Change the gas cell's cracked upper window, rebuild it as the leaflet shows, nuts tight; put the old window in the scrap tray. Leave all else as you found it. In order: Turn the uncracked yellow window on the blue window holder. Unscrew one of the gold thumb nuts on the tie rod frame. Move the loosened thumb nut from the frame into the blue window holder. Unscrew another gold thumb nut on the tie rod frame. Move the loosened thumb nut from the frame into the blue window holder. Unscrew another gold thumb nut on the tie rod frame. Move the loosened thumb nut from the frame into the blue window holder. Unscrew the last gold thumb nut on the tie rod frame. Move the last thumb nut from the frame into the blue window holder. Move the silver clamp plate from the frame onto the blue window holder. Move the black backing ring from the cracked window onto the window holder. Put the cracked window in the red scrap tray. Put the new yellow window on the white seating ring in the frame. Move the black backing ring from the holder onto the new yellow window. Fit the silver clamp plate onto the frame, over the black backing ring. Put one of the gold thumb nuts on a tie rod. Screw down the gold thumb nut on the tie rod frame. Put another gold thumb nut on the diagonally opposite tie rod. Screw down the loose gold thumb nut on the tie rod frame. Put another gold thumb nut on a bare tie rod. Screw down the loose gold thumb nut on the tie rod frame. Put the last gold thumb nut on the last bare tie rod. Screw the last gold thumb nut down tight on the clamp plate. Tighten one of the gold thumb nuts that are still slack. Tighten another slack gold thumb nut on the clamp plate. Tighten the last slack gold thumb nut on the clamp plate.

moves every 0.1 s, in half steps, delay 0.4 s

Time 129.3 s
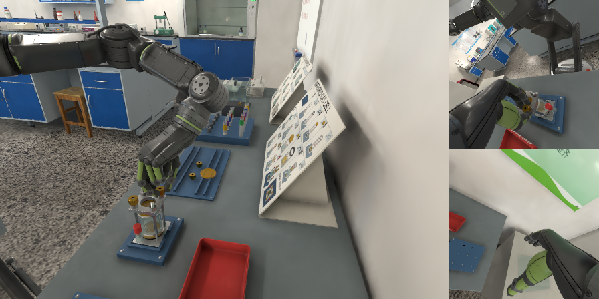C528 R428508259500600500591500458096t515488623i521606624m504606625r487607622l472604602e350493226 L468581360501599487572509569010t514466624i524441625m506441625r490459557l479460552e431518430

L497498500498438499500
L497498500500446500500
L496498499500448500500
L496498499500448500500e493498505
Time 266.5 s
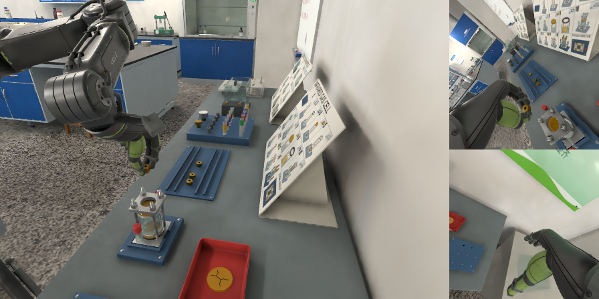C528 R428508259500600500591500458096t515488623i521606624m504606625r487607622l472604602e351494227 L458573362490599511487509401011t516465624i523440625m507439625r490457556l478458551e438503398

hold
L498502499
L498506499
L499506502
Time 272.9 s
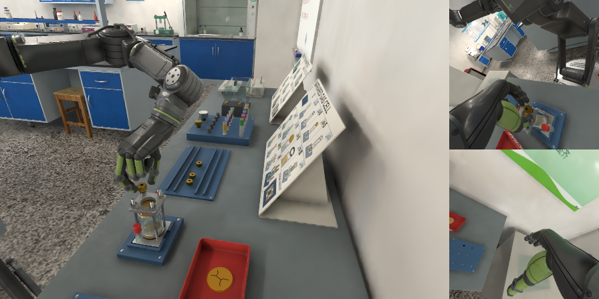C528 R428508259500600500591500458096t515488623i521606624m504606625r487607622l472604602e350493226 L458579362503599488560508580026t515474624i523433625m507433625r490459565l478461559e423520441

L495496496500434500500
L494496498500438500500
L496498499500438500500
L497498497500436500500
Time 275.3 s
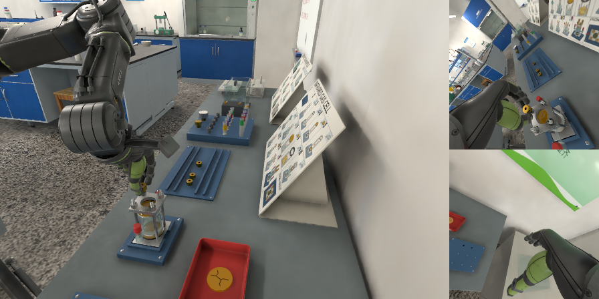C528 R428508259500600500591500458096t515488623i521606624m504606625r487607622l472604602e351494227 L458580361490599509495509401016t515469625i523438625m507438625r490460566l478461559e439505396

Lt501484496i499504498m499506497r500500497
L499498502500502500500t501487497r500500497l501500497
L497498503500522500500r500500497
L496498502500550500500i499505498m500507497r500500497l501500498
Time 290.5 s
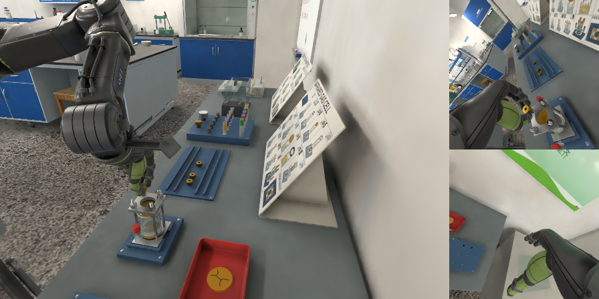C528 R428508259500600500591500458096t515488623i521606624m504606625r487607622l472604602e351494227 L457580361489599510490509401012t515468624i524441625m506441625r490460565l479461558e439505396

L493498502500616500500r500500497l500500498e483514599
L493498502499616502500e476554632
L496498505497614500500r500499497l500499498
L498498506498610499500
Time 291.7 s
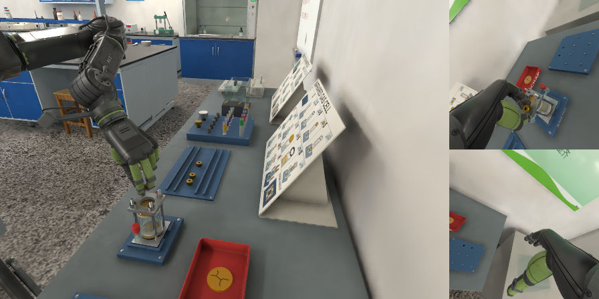C528 R428508259500600500591500458096t515488623i521606624m504606625r487607622l472604602e351494227 L457581361513599502434508575010t516467624i525442625m506442625r490458557l478459551e414516450

L502498504499556502500e510520495
L500498503499562502500
L502498501499566502500
L502498501500568503500
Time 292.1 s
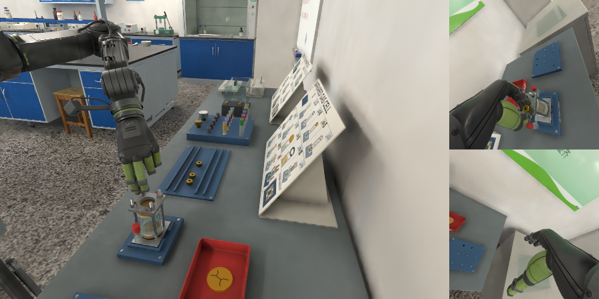C528 R428508259500600500591500458096t515488623i521606624m504606625r487607622l472604602e351494227 L457581361513599496473508596010t516467624i525442625m506442625r490458556l478459551e412519452

L503498500500582503500
L503498500500598503500
L503498500499610502500
L504498498499614502500
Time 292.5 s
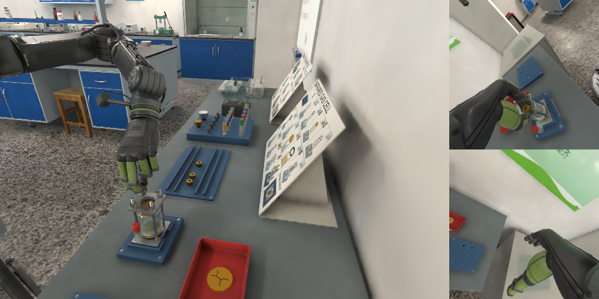C528 R428508259500600500591500458096t515488623i521606624m504606625r487607622l472604602e351494226 L457581362509599490521508597010t516467624i525442625m506442625r490458556l478459551e417520448

L503498497500616503500t499485495i497509497r500499500e564496381
L503498497502616501500
L501496498503600500500
L500496497502578501500t499488496i499508497m500507497
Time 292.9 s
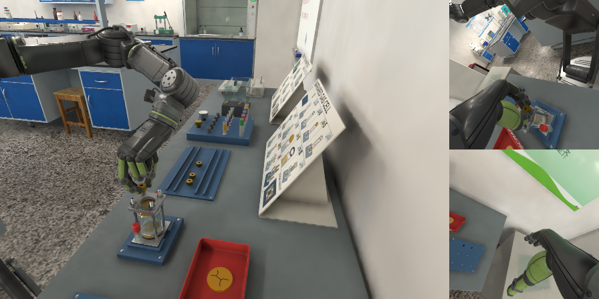C528 R428508259500600500591500458096t515488623i521606624m504606625r487607622l472604602e351494227 L457581362501599485578508562010t516467624i525442625m506441625r490458556l478459551e427521436

L498496499502548501500t500495499i500504499m500503499
L498498499502520501500t500501500i500499500m500499500
Lt500502500i500497500m500497500e504492483
L497498500t500504500i500495500m500495500
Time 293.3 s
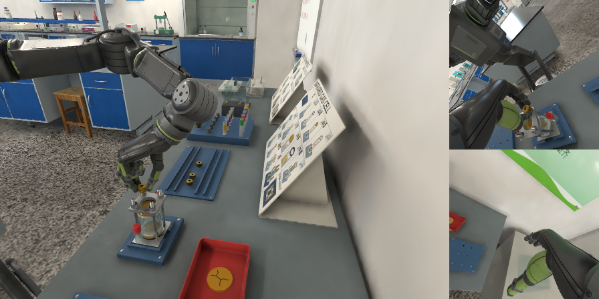C528 R428508259500600500591500458096t515488623i521606624m504606625r487607622l472604602e351494227 L458581361490599490598508482011t515467624i524441626m506441625r490457556l478459551e439521411

L497496500501500498500t500506500i500492500m500493500r500502503l500500502
L497498500t500504500i499494499r500501503l500501503
Li500497500r500502507l500502506
Lr500501505
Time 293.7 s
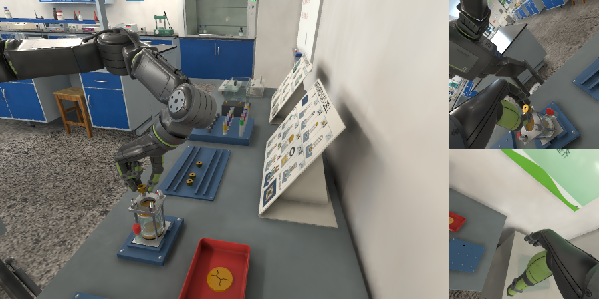C528 R428508259500600500591500458096t515488623i521606624m504606625r487607622l472604602e351494227 L458581361488599491596509473016t515469624i524438626m507438626r490457556l478459551e439520409

L497494500500482500500i500501500m500501499r500500504l500500503
L496492502500458500500m500501500r500500502l501500502
L496492505500428500500r500500502
L496492505500404500500e471500583
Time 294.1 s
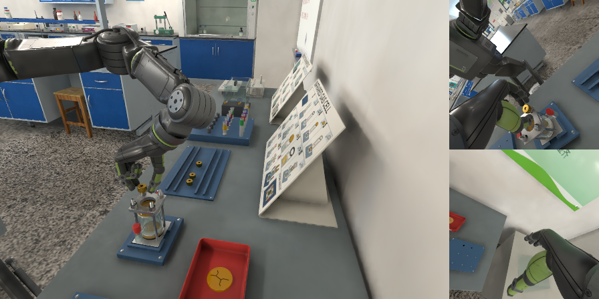C528 R428508259500600500591500458096t515488623i521606624m504606625r487607622l472604602e351494227 L458581361489599492596509473026t515473624i524432626m506432626r490459563l478461557e439520409

L496492505500392500500r500501501l500500501e457496598
L495494503497388500500e447500605
L493496502497388500500r500500501
L493498499500388500500
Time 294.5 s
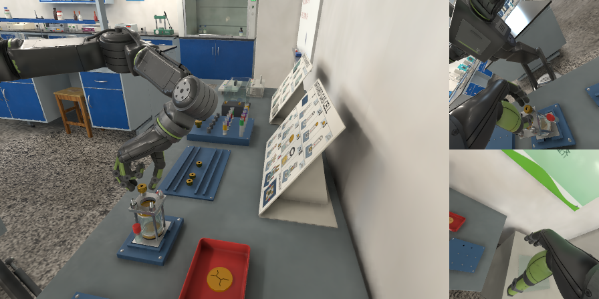C528 R428508259500600500591500458096t515488623i521606624m504606625r487607622l472604602e351494227 L458580361494599488597508522025t515473624i524433625m506433626r490459565l479461559e435520421

L494498498500400500500
L494496498498414499500e449502556
L496496499498422499500
L497498497498428499500
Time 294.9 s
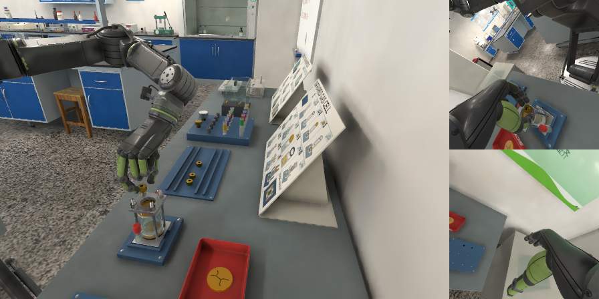C528 R428508259500600500591500458096t515488623i521606624m504606625r487607622l472604602e351494227 L458579362504599487557508582025t515473624i524433625m506433626r490460566l479461559e426520437

L494500498498434499500
L494496498500438500500
L494496498500438500500
L497496497501436498500
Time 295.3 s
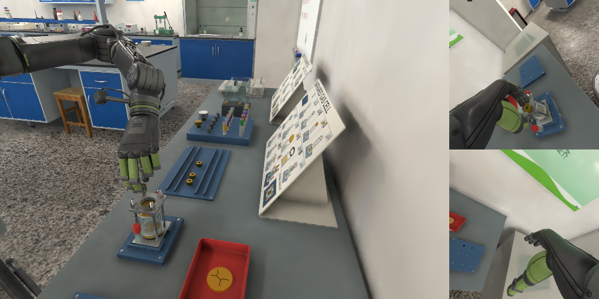C528 R428508259500600500591500458096t515488623i521606624m504606625r487607622l472604602e351494226 L458580362511599493490508599025t515473624i524433625m506433626r490460566l479461559e413522452

L498498496501434498500
L500498494498432499500
L498496496498424499500e545484454
L500496497500412500500
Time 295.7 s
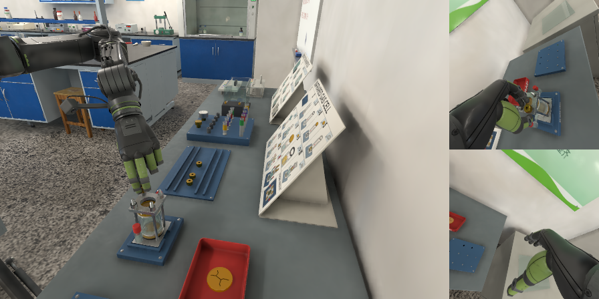C528 R428508259500600500591500458096t515488623i521606624m504606625r487607622l472604602e351494227 L457580362513599500446507584025t515473624i524433625m506433626r490460566l479461559e411522453

L501496496501404498500
L498498496503394500500e581482385
L500498497503388500500
L501498496503388500500e557482372
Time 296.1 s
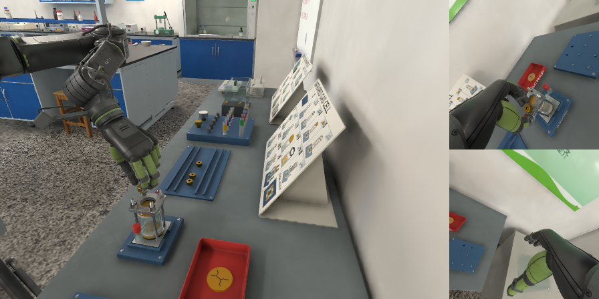C528 R428508259500600500591500458096t515488623i521606624m504606625r487607622l472604602e351494227 L457579362511599506409508541025t515473624i524433625m506433626r490460566l479461559e420519444

L498500496502390501500e538454377
L498500499503388500500e521436384
L500500503503388500500e508442399
L500500503502386501500e504468422
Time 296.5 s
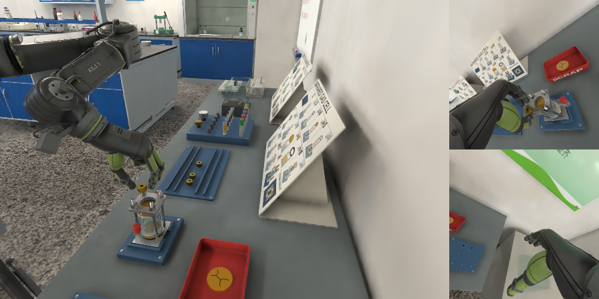C528 R428508259500600500591500458096t515488623i521606624m504606625r487607622l472604602e351494227 L457580361503599513408508462025t515473624i524433625m506433626r490460566l479461559e435516420

L500500503500406503500t500496500i500504500m500506499e503492447
L500502500502440501500
L499500502500470500500i500504500m500506500
Lt500497500i500505500m500504500
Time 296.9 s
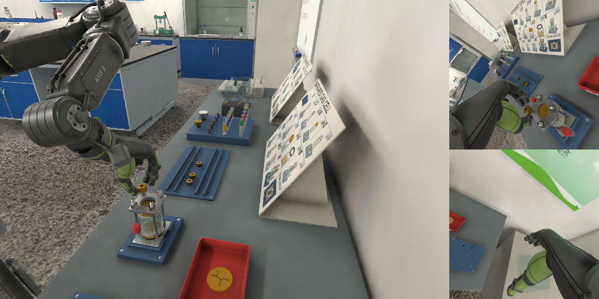C528 R428508259500600500591500458096t515488623i521606624m504606625r487607622l472604602e351494227 L457580361493599512467509406025t515473624i524433625m506433626r490460566l479461559e439505399

Lt500497500m500505500
Lt500499500i500505500m500501500
Lt500497499i500501499m500502499
L498500499500516500500t500491497i499503498m499505497r500500497l500500498
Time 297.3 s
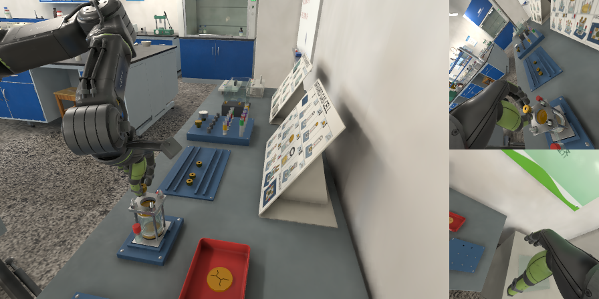C528 R428508259500600500591500458096t515488623i521606624m504606625r487607622l472604602e351494227 L457581361489599509495509401016t515470624i524438625m507440626r490460566l479461559e439506396

L498500499500542500500t501486496i499505498m499507497
L497498500500570500500t501490497m500506497r500500497l501500497e494480516
L496498502498596499500m500506498r500500497
L496498502498612499500t500490497r500500497l501499498
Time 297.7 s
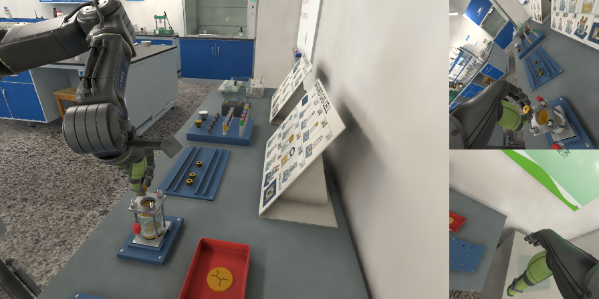C528 R428508259500600500591500458096t515488623i521606624m504606625r487607622l472604602e351494227 L457581361489599510490509401013t515468624i524440625m506441625r490460566l479461559e439506396

L495498503500616500500t500488496i499506498m500506497r500500497l500500498e481482574
L493500502499616502500t500486496m500507497r500500497l500500498e477516607
L493500502499616502500i498507498l500500498e468560638
L496498505498614499500t499486496r500499497l500499498
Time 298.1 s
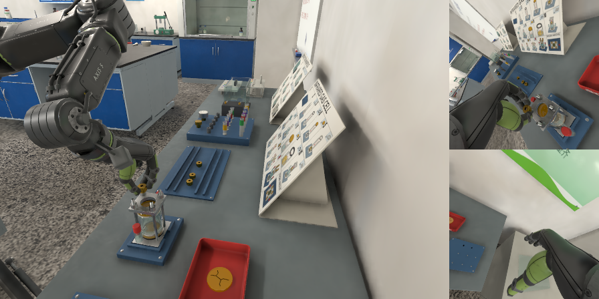C528 R428508259500600500591500458096t515488623i521606624m504606625r487607622l472604602e351494227 L457581361498599514430509429011t516467624i524441625m506442625r490460562l479460556e437502404

L498498506498608499500l500499498
L498498506498600499500
L499498504498586499500i499508497r499499499l500499498
L499500504500576500500
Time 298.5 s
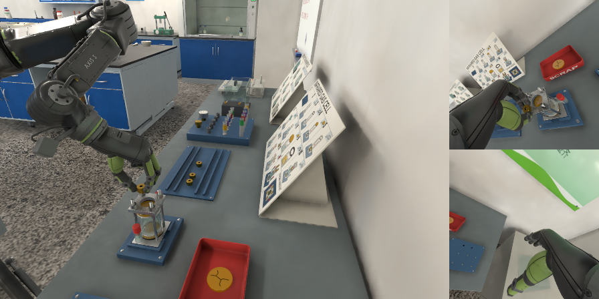C528 R428508259500600500591500458096t515488623i521606624m504606625r487607622l472604602e351494227 L457581361508599511401507508011t517467624i523441625m507442625r491460559l479460553e429509431

L499500504499570502500
L500498503499564502500r500499499
L502498504499558502500
L502498504499556502500e497512503
